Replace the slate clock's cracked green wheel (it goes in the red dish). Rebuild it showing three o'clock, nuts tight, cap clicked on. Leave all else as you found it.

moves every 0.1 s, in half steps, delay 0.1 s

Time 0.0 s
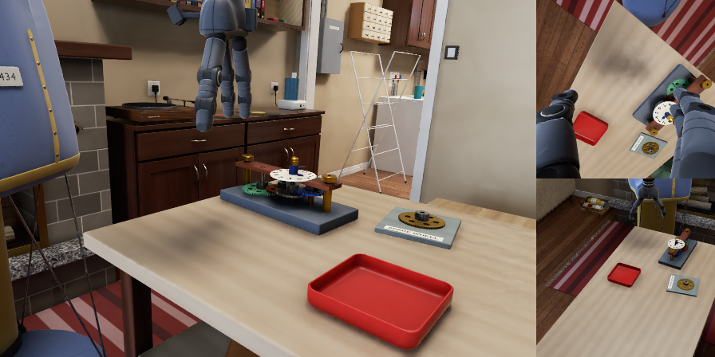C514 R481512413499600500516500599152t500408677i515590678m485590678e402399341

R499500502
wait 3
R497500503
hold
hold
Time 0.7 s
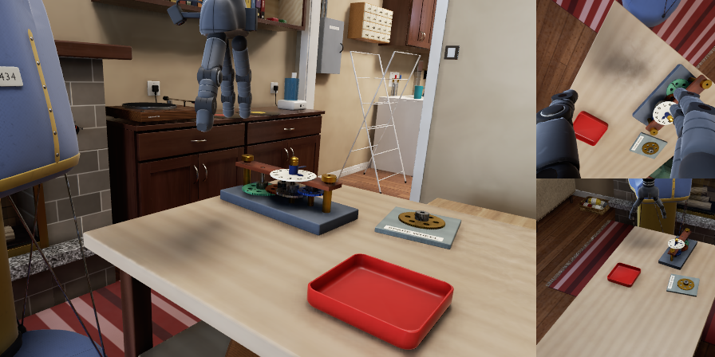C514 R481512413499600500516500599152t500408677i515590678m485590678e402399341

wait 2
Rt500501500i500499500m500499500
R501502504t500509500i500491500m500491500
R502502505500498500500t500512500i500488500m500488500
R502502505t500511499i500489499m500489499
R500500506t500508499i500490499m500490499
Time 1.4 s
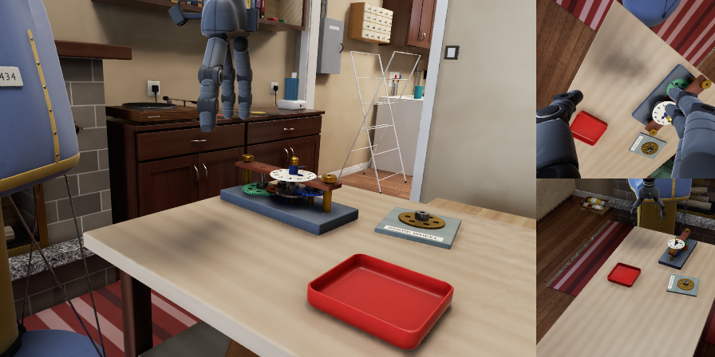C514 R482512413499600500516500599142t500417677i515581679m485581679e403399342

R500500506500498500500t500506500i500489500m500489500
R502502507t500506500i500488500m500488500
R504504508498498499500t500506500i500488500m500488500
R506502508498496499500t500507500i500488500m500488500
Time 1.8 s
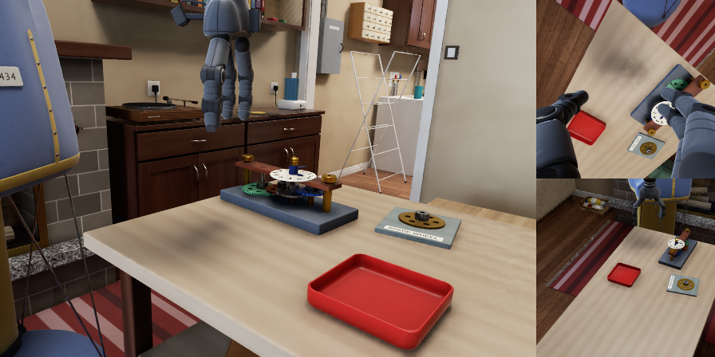C514 R482512414499600500514500599119t500426677i515568678m485568678e404399342

R507502511500496500500t500508500i500488500m500488500
R507504511500496500500t500509500i500488500m500488500
R507504511501496498500t500509500i500488497m500488497
R507504511501496498500t500509500i500488492m500488492
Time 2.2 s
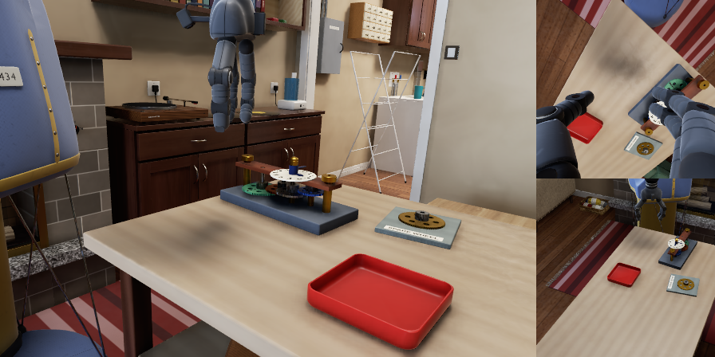C514 R484513416499600500511500599092t500437677i515551678m485551678e406399344

R507506511500494500500t500509500i500487486m500487486
R510506514500494500500t500510500i500488486m500488486
R515508518500494500500t500510497i500489490m500489490
R516508521500492500500t500512490i500490495m500490495
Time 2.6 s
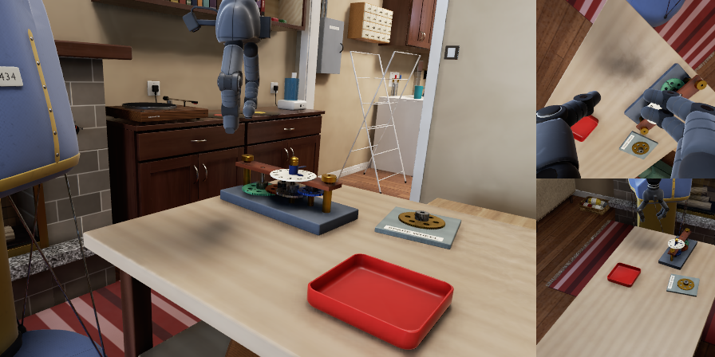C514 R487514418499600500507500600063t500448677i515534663m485534663e408400346

R516510521500490500500t500512485i500491498m500491498
R516508521501492498500t500512486i500495500m500495500e515496518
R516508521499492497500t500510491i500496500m500496500
R514508520498490499500t500508496
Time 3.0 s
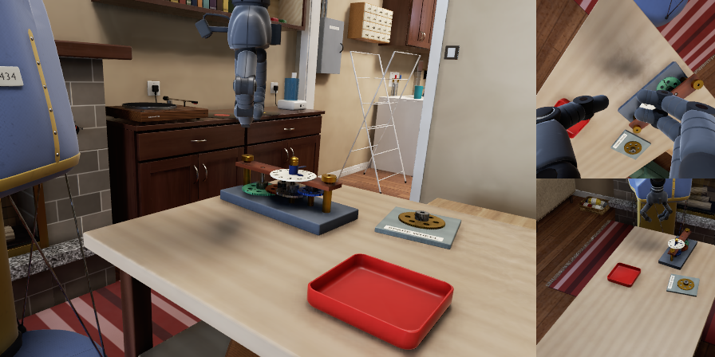C514 R491516422499600500500500600038t500465661i515525660m485525660e412400350

R516510521500490500500t500506499i500498500m500498500
R518512521501490498500t500505500
R518512521501490498500i500501500m500501500
R518510521500492500500t500504499i500498499m500498499
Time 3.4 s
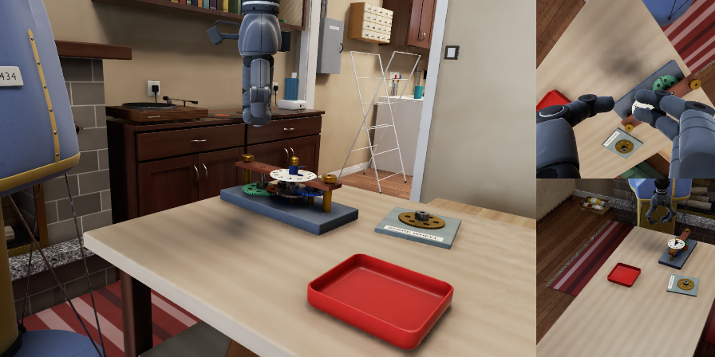C514 R495518427500600500492500600028t500473658i515523660m485523660e417400354

R517510523500492500500t500503500i500499500m500499500
R519510524500490500500t500502499i500497499m500497499
R518512521501490498500t500501501i500500501m500500501
R518512521501490498500
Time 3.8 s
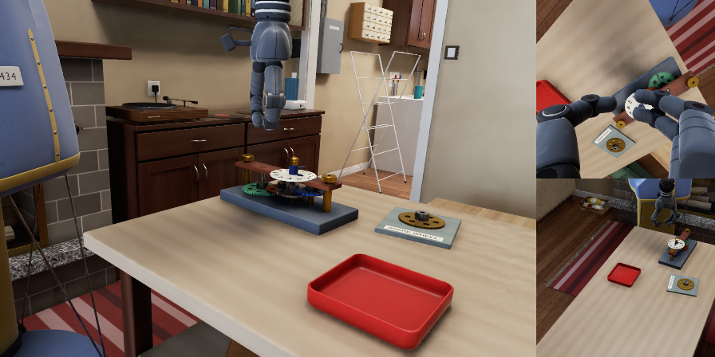C514 R500520431499600500485500599023t500476658i515521659m485521659e422401359

R518512521500490500500e517500525
R518512521498492499500i500501500m500501500
R517512523499490497500
R517510523501490498500
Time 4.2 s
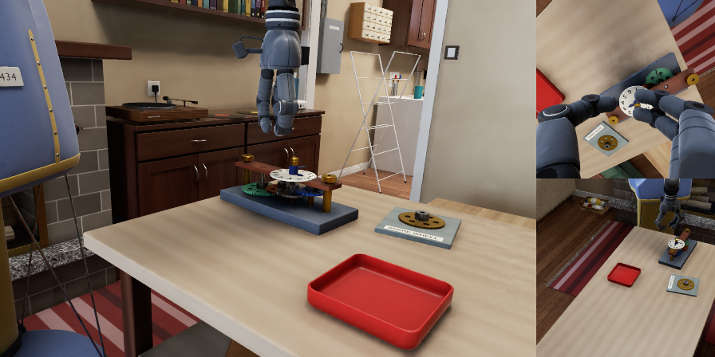C514 R504523435499600500478500598024t500476659i515522660m485522660e426401365

R517512519500492500500
R515512518500492500500
R514512520501492498500
R513510517501492498500
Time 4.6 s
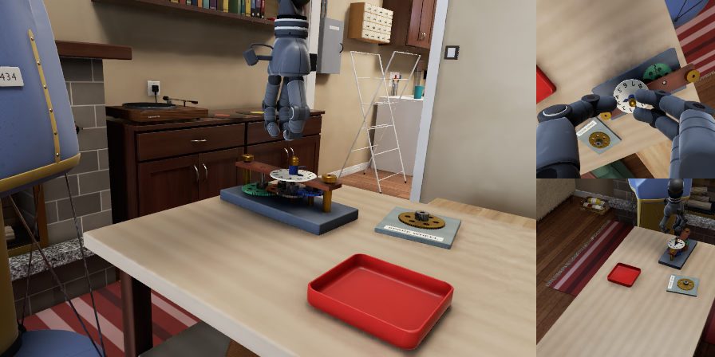C514 R508525439499600500471500596024t500476659i515523660m485523660e430403369

R512510515500492500500
R513512517500494500500
R513512517500494500500
R510510514501494498500
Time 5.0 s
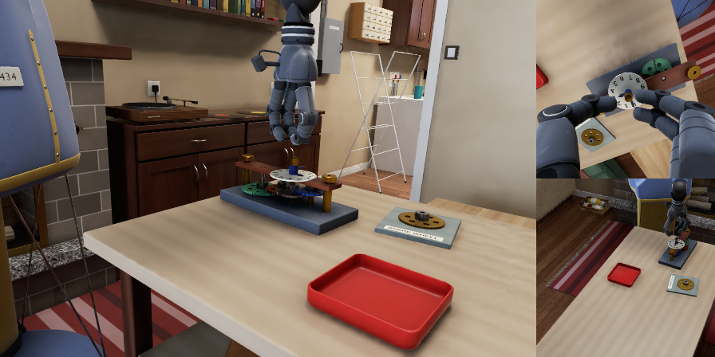C514 R512528443499600500466500594024t500476659i515523660m485523660e434404372

R507508509499496497500
R504508508
R502508507500498500500
R502508507500496500500
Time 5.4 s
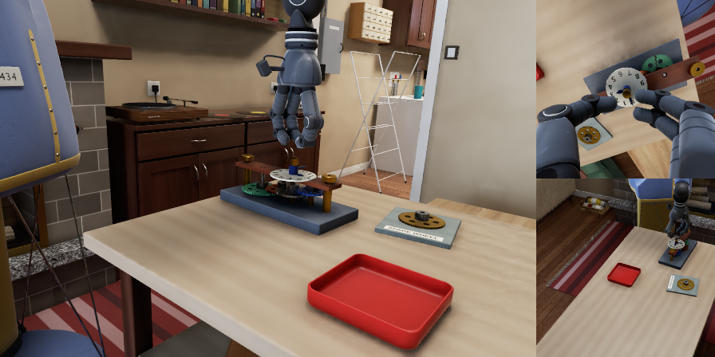C514 R513530444500600500464500593024t500476659i515523660m485523660e436405375

R504508508e505498510
R504508508500498500500
hold
hold
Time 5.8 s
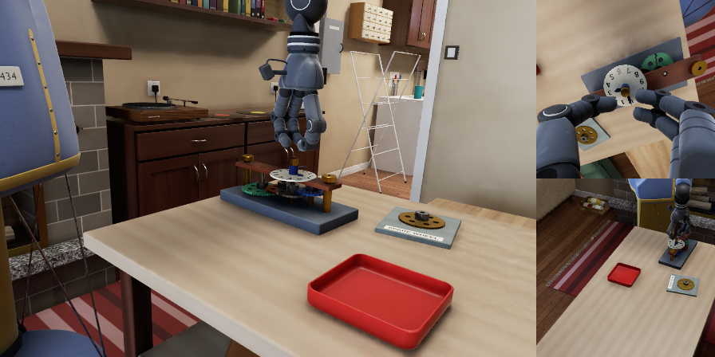C514 R514531446500600500461500592024t500476659i515523660m485523660e437406376

hold
hold
hold
R497502503
hold
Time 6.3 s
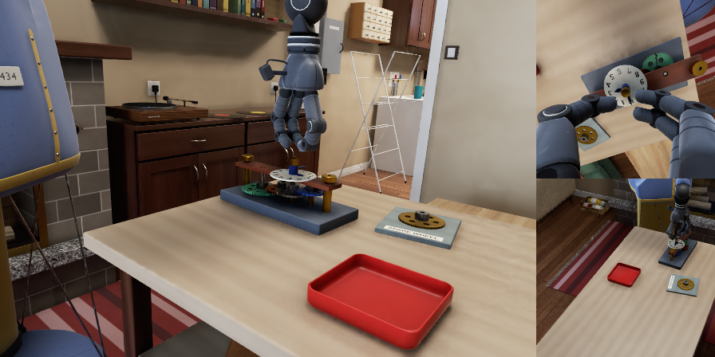C514 R514531445500600500461500592024t500476659i515523660m485523660e437406376

R499500504
hold
hold
R500504500
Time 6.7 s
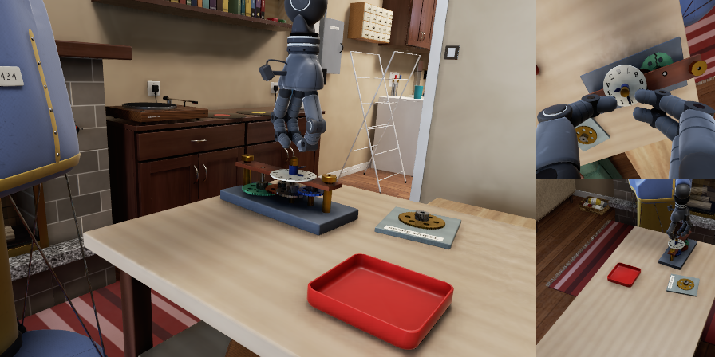C514 R514531446500600500461500592024t500476659i515523660m485523660e437406376

R503506499
R503510499
R500514500
R499520502
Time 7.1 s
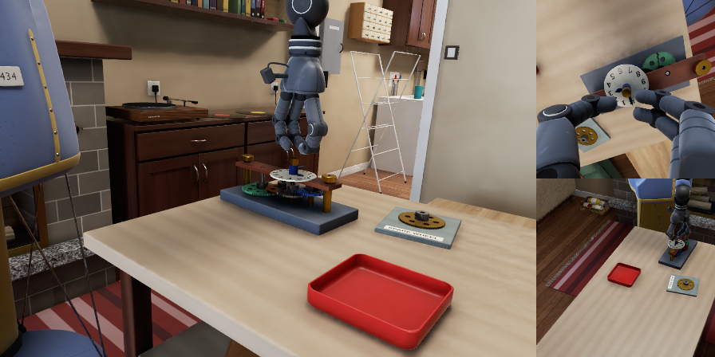C514 R515533445500600500462500592024t500476659i515523660m485523660e438407376

R499524502
R499522502
R497516501
hold
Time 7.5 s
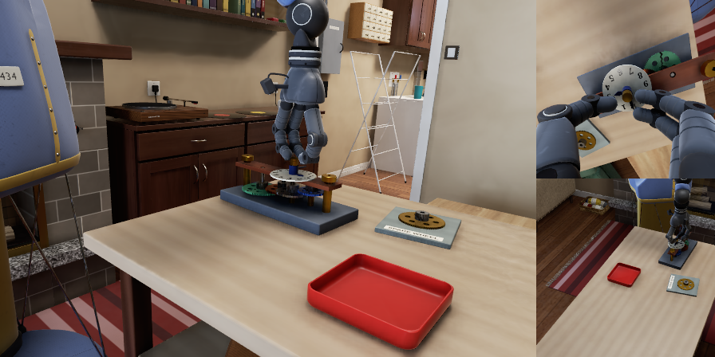C514 R515538445500600500461500592024t500476659i515523660m485523660e439409376

hold
R499500504
hold
hold
hold
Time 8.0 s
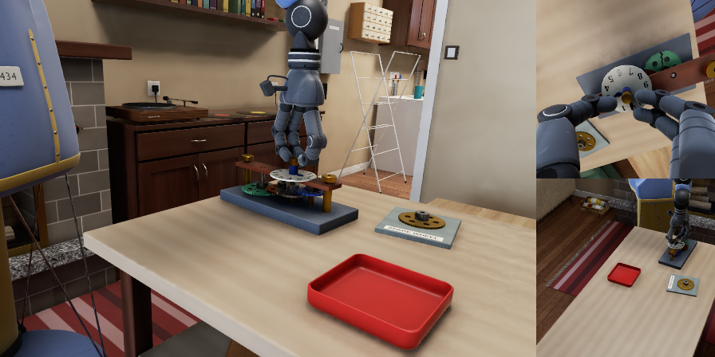C514 R515538445500600500461500592024t500476659i515523660m485523660e440410376

Rt500505500i500495500m500495500
hold
Rt500505500i500495500m500495500
Rt500504500i500495500m500495500
Ri500495500m500495500
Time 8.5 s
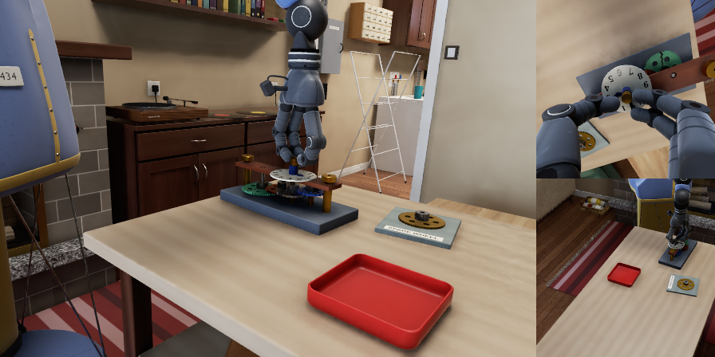C514 R515538445500600500461500592015t500481659i515518660m485518660e440410376

Rt500503500i500500499m500495500
Rt500504499i500501499m500495500
Rt500504499m500495500
Rt500499500m500495500
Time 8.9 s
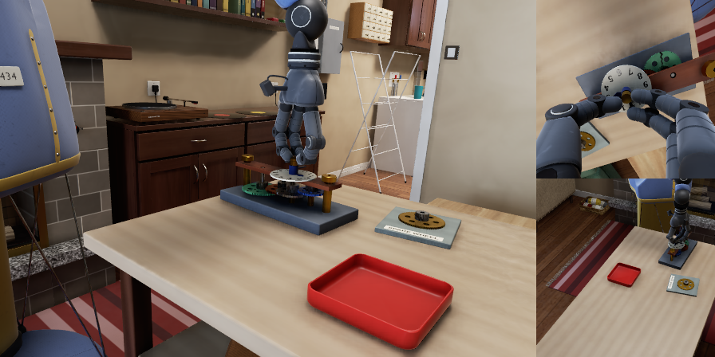C514 R515538445500600500461500592009t500484659i515517660m485513660e440410376

Rt500502499i500497499m500498499
Rt500508495i500492496m500495496
Rt500514491i500488494m500491493
R499498502t500510493i500491495m500494496
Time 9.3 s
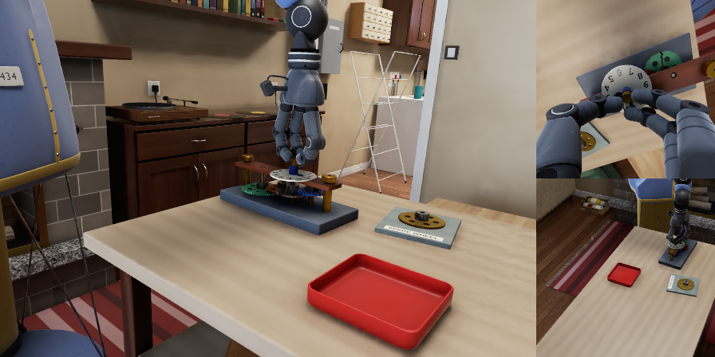C514 R515538445500600500462500592004t500486658i515517660m485508659e440410376

R500494500t500510493i500489495m500496498
R500490500t500511492i500488494m500498499
R500486500t500513491i500486493m500497498
R499484502i500485492
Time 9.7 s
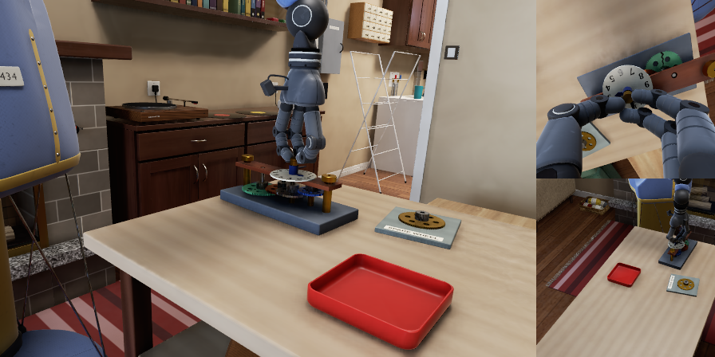C514 R515538445500600500462500592000t500488658i515518660m485502655e439410375

R499484502t500514491i500482491m500494498
R497488501e494488506
R499492502t500511493i500484492m500497499
R499490504t500508496i500487494m500500501
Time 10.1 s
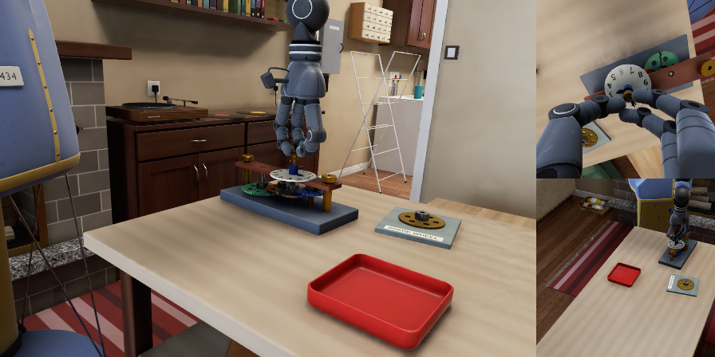C514 R515534445500600500462500592000t500489658i515518661m485501656e438408376

R497488503t500505497i500489495m500502501
R497486501
R497484501t500506496
R499488502
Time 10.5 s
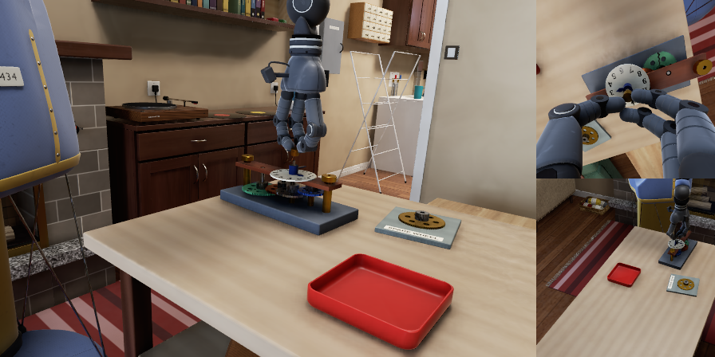C514 R515532445500600500461500592000t500488659i515517661m485502657e437406376

hold
hold
hold
hold
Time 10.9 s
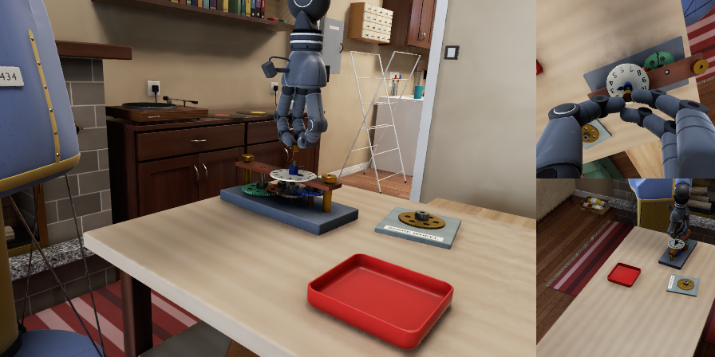C514 R515530445500600500461500592000t500488659i515517661m485502657e437405376

R496494501500496500500t500505497i500490496m500500501
R490490499500490500500t500504498i500491497m500501502
R480498491500476500500t500503498i500492497m500502502
R469514480500456500500t500503498
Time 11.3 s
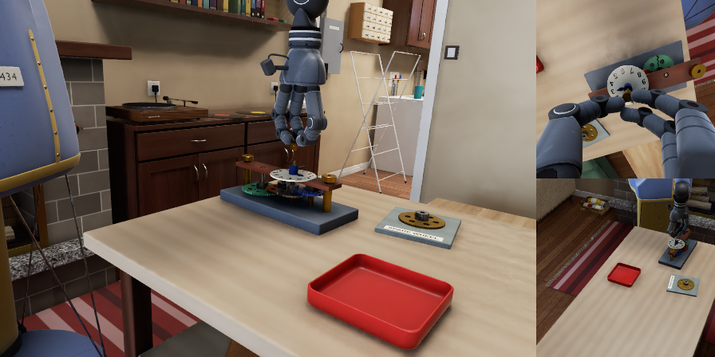C514 R514529444500600500456500590000t500487660i515517661m485503658e436405376

R454532469500432500500e473484474
R439546462498414499500e468482470
R434554458498408499500e470490466
R434560458500406500500t500504497i500493496e474496465
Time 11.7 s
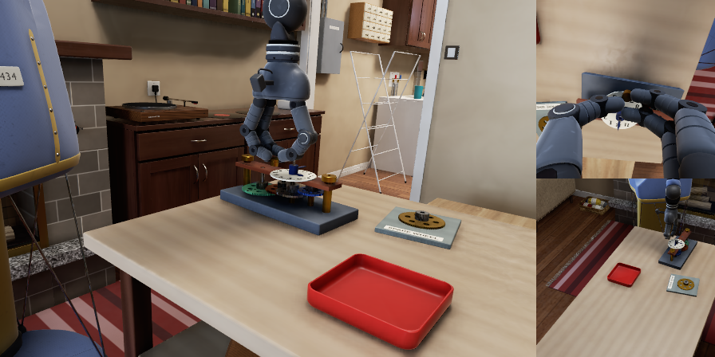C514 R503537436500600500415500553001t500487660i515516661m485504659e430402370

R434566458500408500500t500505497e478500467
R438570459500412500500e487510466
R446570466500422500500e499544444
R457566472500438500500e508578424
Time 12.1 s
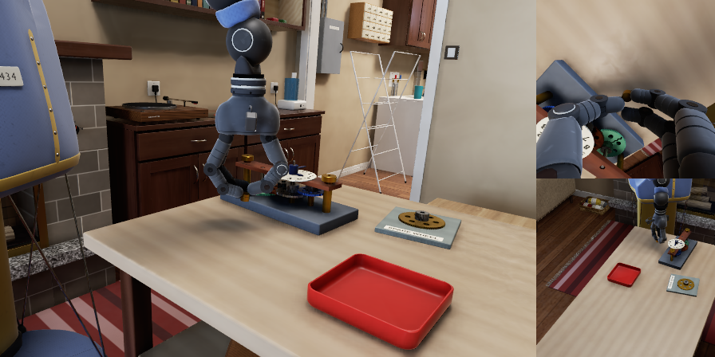C514 R489552426500600500401500486001t500487660i515516661m485504659e426402363

R474556482500464500500e513582434
R489540494498486499500e515566459
R495526502497496501500t500504498i500494497e513548475
R499516504t500503498i500495497m500502500e508532484
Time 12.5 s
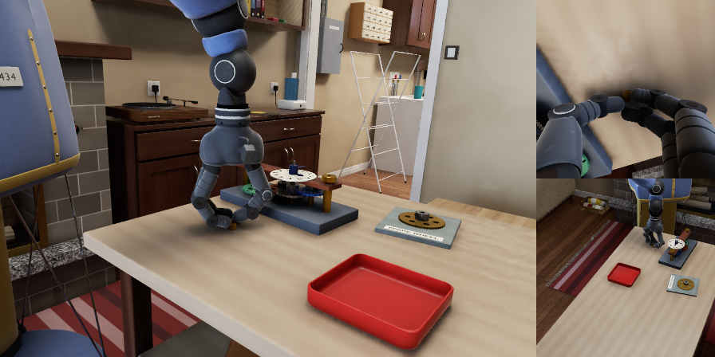C514 R485562423500600501407501463001t500487660i515516661m485504659e428418349

R499514502m500501501e504518489
Ri500494498m500501500
Rt500504499
Ri500493498m500499500
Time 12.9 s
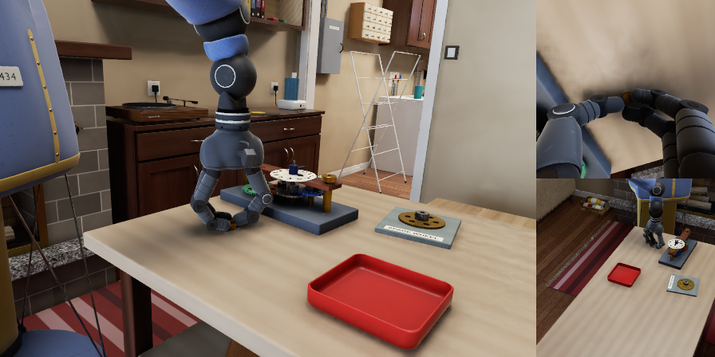C514 R485564423500600500407500463002t500487659i515517660m485505659e430423348

Rt500503499i500495498m500499500
Rt500501499i500498499m500499500e499510491
Rt500499500i500501500m500501500e499518485
R497504501t500497500i500502500m500503500
Rt500496500i500503500m500505500
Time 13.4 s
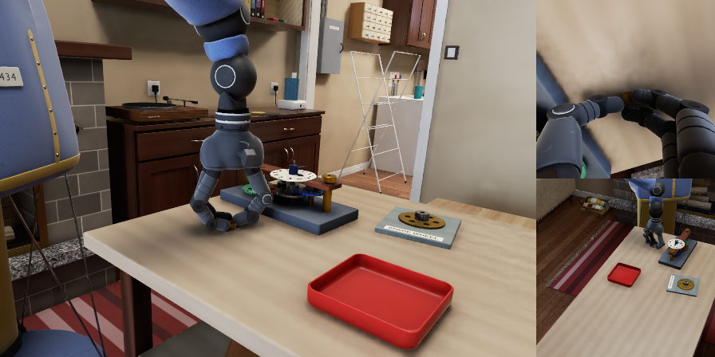C514 R484564423500600500407500463003t500486659i515518660m485505659e430425346

Rt500495500i500504500m500506500
Rt500489501i500510500m500515500
Rt500489501i500510500m500514501
Rt500491501i500506500
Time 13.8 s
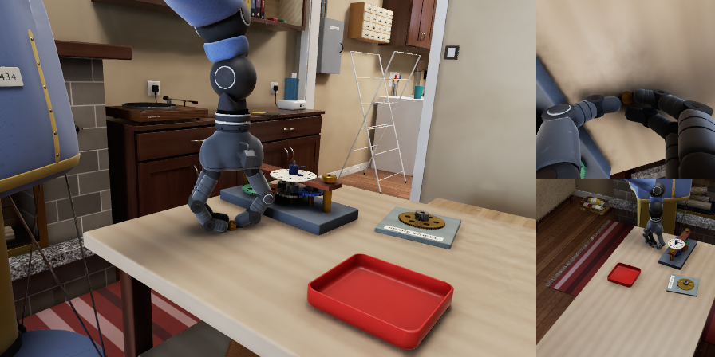C514 R484564423500600500407500463015t500480659i515522660m485513659e430425346

Rt500494500i500499500
Rt500497500i500495500
Re498510489
R499498502t500503500e497516484
